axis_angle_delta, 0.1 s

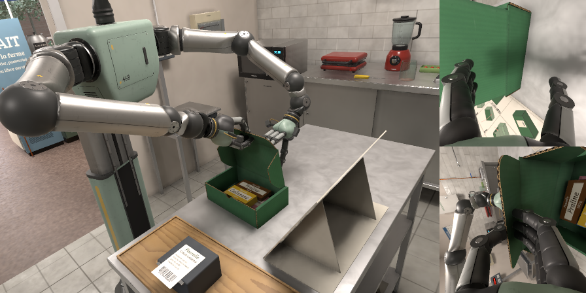R 525 0 1126, 35 81 -47, -18 -43 -89, 0, tips 0 -9 145, 23 8 146, 0 8 146, -23 7 146. L 569 131 983, -30 -66 -68, 28 63 -73, 126, tips 0 76 144, 23 -74 147, 0 -74 147, -23 -74 146. Base. Camera 853 -800 1516, -42 79 -44, 90 42 -11

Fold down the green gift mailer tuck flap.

right position: -0.1 -0.5 -0.6; rotation: 0.93 -0.38 0.00 10.3; thumb: 0.0 2.6 -1.5; index: 0.0 -1.5 -0.7; middle: 0.0 -1.3 -0.5; ring: 0.0 -1.4 -0.6
left position: 0.0 0.0 0.0; rotation: -0.95 0.31 0.01 0.1; thumb: 0.0 0.0 0.0; index: 0.0 0.0 0.0; middle: 0.0 0.1 -0.1; ring: 0.0 0.1 0.0
base: 0.0 0.0 0.0
